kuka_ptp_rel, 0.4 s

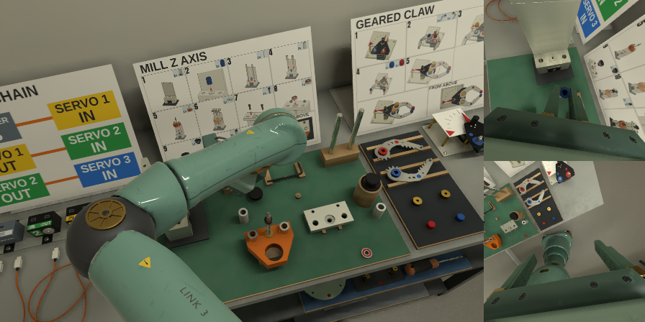R joints 140 41 -103 101 -99 124 -164, 423 -199 426, 0 0 -100, 0 -100 0, 110. L joints 98 52 -106 103 100 -120 -9, 505 387 148, 14 56 -81, 97 -23 0, 17. Torso joints 325. Base. Camera 137 304 737, 58 5 -82, -2 -100 -7

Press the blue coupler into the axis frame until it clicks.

L: PTP_REL {A1 1.28, A2 3.46, A3 -1.47, A4 -10.43, A5 7.43, A6 -2.75, A7 6.06}
L: GRIP(0.0)
